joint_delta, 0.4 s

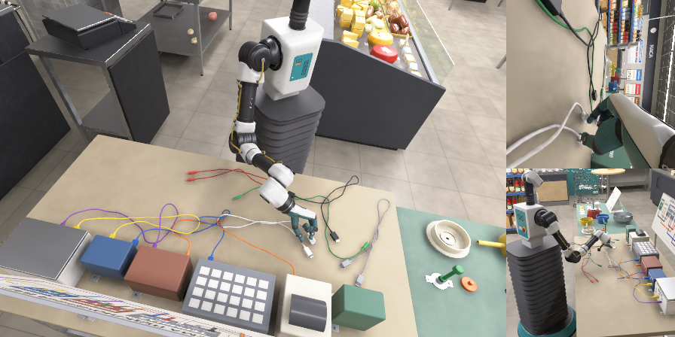R joints 18 17 97 48 -66 -94, 584 -247 28, 70 -12 -71, 17 99 0, 9, tips 15 30 124, 16 64 125, 6 43 74, -10 40 66, -22 39 60. Torso joints 328. Base. Camera 865 -683 910, -55 36 -75, 47 88 7

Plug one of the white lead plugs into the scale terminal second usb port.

R503484493486500495501t500500500i500501500m500500500r500500500l500500500 B500500500
